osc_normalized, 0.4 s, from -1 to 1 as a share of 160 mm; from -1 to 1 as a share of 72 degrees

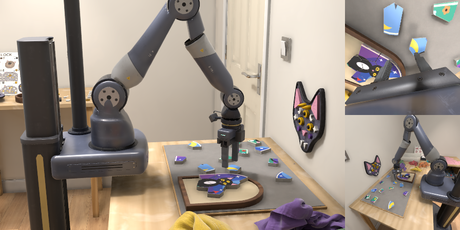R 453 -38 71, -1 -1 -100, 65 76 -1, 64. Base. Camera 89 -1400 611, 12 96 -26, 99 -13 -1

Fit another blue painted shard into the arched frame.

[0.143, 0.263, -0.118, 0.004, -0.006, 0.243, -0.24, 0.000, 0.000, 0.000]
